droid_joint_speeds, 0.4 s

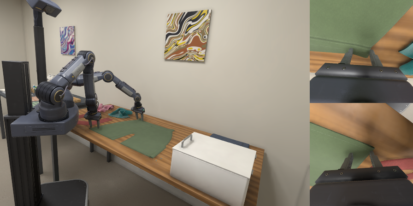R joints -56 68 -15 121 -34 -8 17, 292 77 25, 11 23 -97, -91 42 0, 52. L joints -6 79 -23 47 -10 44 44, 696 230 26, 21 16 -97, -60 80 0, 52. Torso joints 593. Base. Camera 310 -1266 550, 32 92 -23, 95 -31 8

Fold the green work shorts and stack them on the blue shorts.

[0.00, 0.03, 0.00, -0.02, 0.01, -0.01, 0.00, 0.53, 0.01, 0.02, 0.00, -0.02, 0.00, 0.00, 0.00, 0.53, 0.000, 0.000, 0.000, 0.000]
